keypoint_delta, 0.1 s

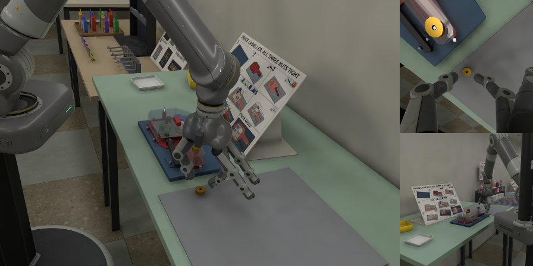R 53 531 693, 0 100 0, 94 1 -35, 35, tips 0 -31 176, 30 124 157, 0 28 178, -30 125 156. Base. Camera 1450, 5 51 86, 100 -9 0

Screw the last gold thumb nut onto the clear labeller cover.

R499509499505500499497500502t500500500i500500500m500500500r500500500
